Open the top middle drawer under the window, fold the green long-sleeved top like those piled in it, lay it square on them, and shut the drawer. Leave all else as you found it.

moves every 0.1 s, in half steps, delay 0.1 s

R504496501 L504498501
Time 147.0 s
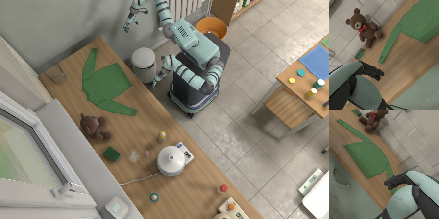C569 R437856544500600500427500432081t513490603i518589604m503590605e483846619 L486880446500600500573500568081t513510603i518411604m503410605e560837413

B500495500
L502496500 B500483500
B500468500
B500455499
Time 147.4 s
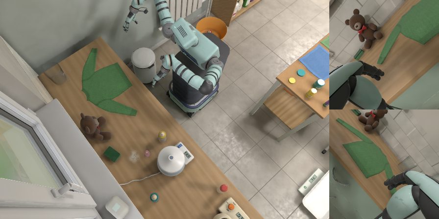C569 R434855548500600501427500432081t513490603i518589604m503590605e478846625 L482880450500600501573500568081t513510603i518411604m503410605e555837418

B500449499
B500450499
R505496497 B500456499
B500468499
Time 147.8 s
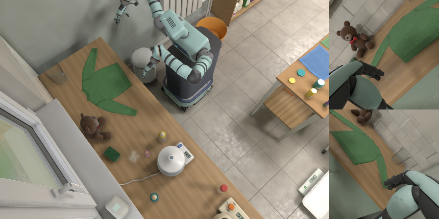C569 R417856567501600499426500432081t513490603i518589604m503590605e463846641 L465880469501600499574500568081t513510603i518411604m503410605e540837434

B500484500
L510498492
hold
hold
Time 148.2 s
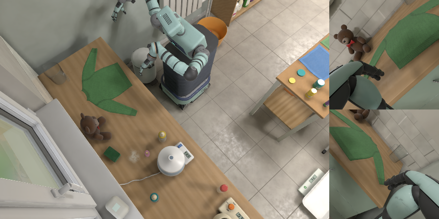C569 R416855568500600500427500432081t513490603i518589604m503590605e460846643 L464880470500600500574500568081t513510603i518411604m503410605e538837436

hold
hold
hold
hold
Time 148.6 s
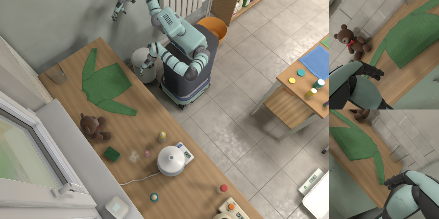C569 R415856569500600500426500432081t513490603i518589604m503590605e461846644 L463880471500600500574500568081t513510603i518411604m503410605e537837437

hold
hold
L525498465495498505500t500499500i500501500m500501500
L546498429489498510500t500494501i500506501m500507500
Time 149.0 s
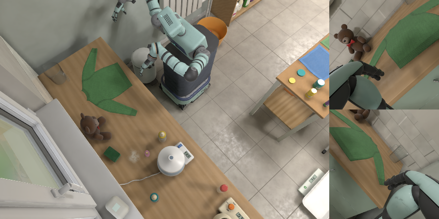C569 R415856569500600500427500432081t513490603i518589604m503590605e461846644 L465880467499600498573502568081t513510603i518411604m503411605e540837435

L557498415489498514500t500488501i500511501m500512500
L561498416489496514500t500485501i500514501m500512500
L560498420489496512500t500491500i500508500m500507500
L559498424487498511500t500490500i500506500m500503500
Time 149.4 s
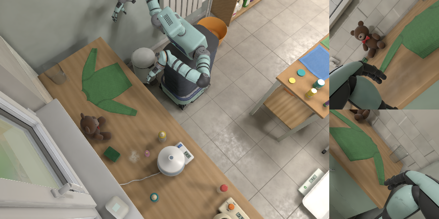C569 R415856568500600500427500432081t513490603i518589604m503590605e461846644 L477880449489599490571515569059t513496605i518425606m503423605e561844427

L564498423487498511500t500498500i500500499m500502500
L566498423487496511500t500494500i500503500m500502500
L567500426489496512500t500501500i500501500m500504500
L567500428489496514500m500503500
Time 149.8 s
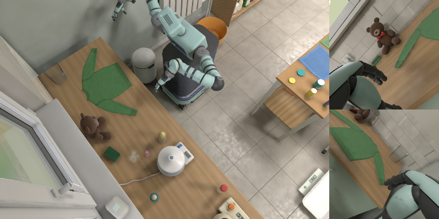C569 R415856568500600500427500432081t513490603i518589604m503590605e461846644 L491881431480596480568528568051t513491605i518428605m504426605e585852428

L568502430484496515500
L572504433484498515500
L574510433484498515500
L575514436482498516500
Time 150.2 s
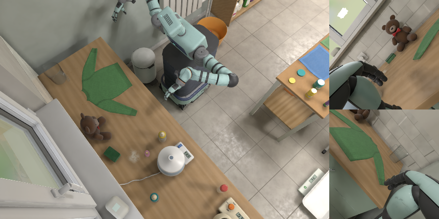C569 R415856568500600500427500432081t513490603i518589604m503590605e460846644 L506882416470590469562544565052t513493605i518428605m504428605e609856440

L576518440482498516500e577514572
L576522442484496517500
L577526444484496517500
L579528447482498516500
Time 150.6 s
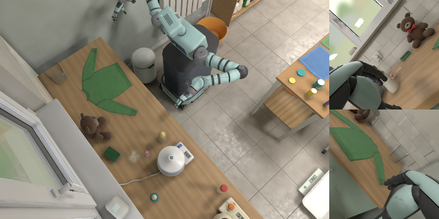C569 R415856568500600500427500432081t513490603i518589604m503590605e460846644 L523888402460580456554559559052t513493605i518428605m504428605e625859456

L580530449482498516500e541552551
L577528455484498515500e535570543
L547518474490500508500
L514506493
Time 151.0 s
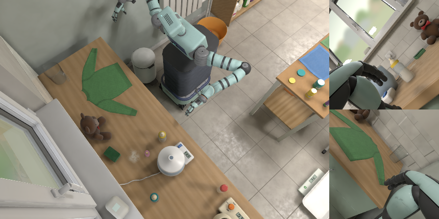C569 R416856568500600500427500432081t513490603i518589604m503590605e460846644 L538893393452571448547571552052t513493605i518428605m504428605e632871466

hold
hold
L501496502
hold
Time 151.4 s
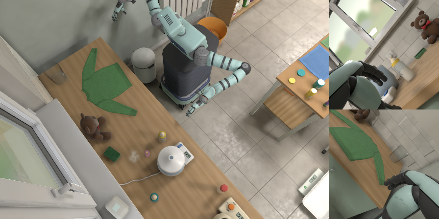C569 R415856568500600500426500432081t513490603i518589604m503590605e460846643 L537894393453571448548571552052t513493605i518428605m504428605e632871466

hold
L502502500502500499500
L504508499503504495500
L507516498504506491500
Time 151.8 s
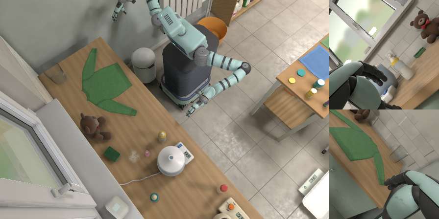C569 R415856568500600500426500432081t513490603i518589604m503590605e460846644 L538895392453572449550569553052t513493605i518428605m504428605e632870466

L511524496508508485500
L513528497510510484500
L513532497512512484500
L513536497514514483500
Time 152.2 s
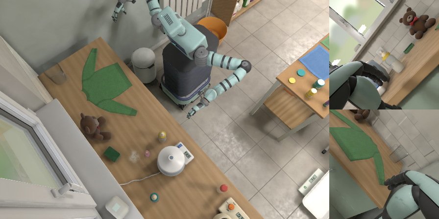C569 R415856568500600500426500432081t513490603i518589604m503590605e460846644 L540902392458581458561559553052t513493605i518428605m504428605e630861465

L513536497514516485500
L511534496515518487500
L509534496514520491500e464456469
L506532493514518495500e457460465
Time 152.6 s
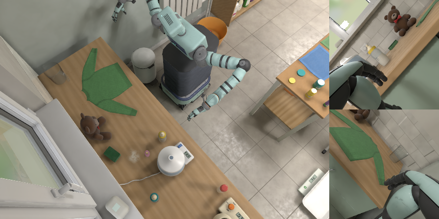C569 R415856568500600500426500432081t513490603i518589604m503590605e460846644 L543911391462589474573546550052t513493605i518428605m504428605e624851460

L503528488510516500500e456470461
L503530486509516506500e455480456
L504526482507512512500e457488455
L506526477504506517500e459500455
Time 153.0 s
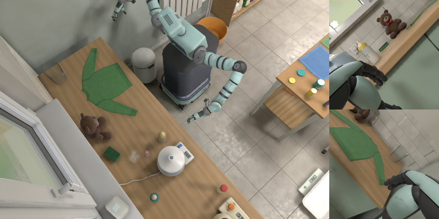C569 R415856568500600500426500432081t513490603i518589604m503590605e460846644 L543918388456588485577546544052t513493605i518428605m504428605e614846451

L511524470497500520500e463510456
L519524463493494521500e470520460
L528522459491490520500e478526464
L539520458487486520500e483530469
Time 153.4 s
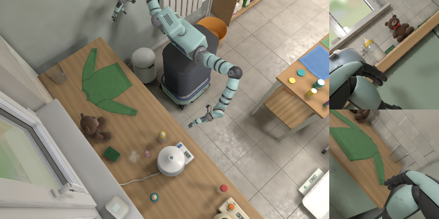C569 R415856568500600500426500432081t513490603i518589604m503590605e460846644 L546923380443580480567559545052t513493605i518428605m504428605e607850442

L548518456485480519500e488532474
L555514458482476516500e494532480
L563510462480476514500e499530485
L566508464481476512500e503530488
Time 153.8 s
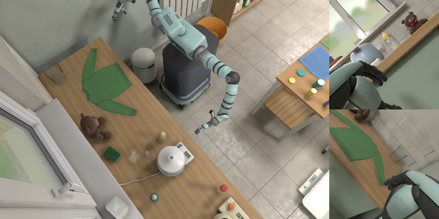C569 R415856568500600500427500432081t513490603i518589604m503590605e460846643 L558926369438568461551573545052t513493605i518428605m504428605e606856438

L563506470482476508500e506528491
L557502477485478505500e507520496
L551500483487480503500e507516498
L537498490489486502500
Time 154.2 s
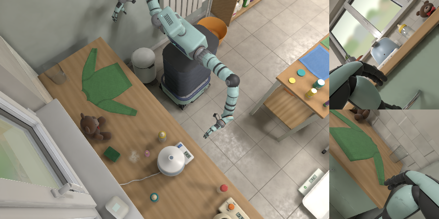C569 R416856568500600500426500432081t513490603i518589604m503590605e460846644 L571927363443560443541580544052t513493605i518428605m504428605e607861437

L522496495494492501500
L510498500498496501500
hold
L500496502
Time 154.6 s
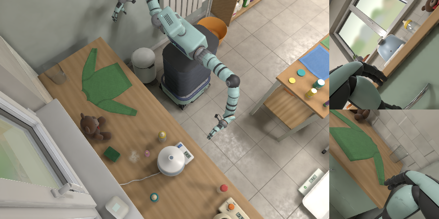C569 R415856568500600500426500432081t513490603i518589604m503590605e460846644 L574927362445557439538582543052t513493605i518428605m504428605e608862437

hold
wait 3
L501494504
L501492504
hold
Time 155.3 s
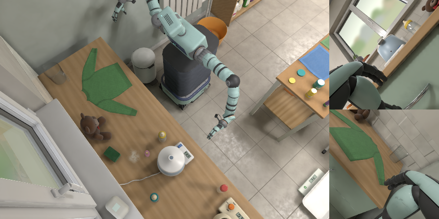C569 R415856568500600500426500432081t513490603i518589604m503590605e460846644 L574927362445558439538582543052t513493605i518428605m504428605e607861437

hold
L498500500
L486516480498502500500t500496500i500505500m500505500
L472532461
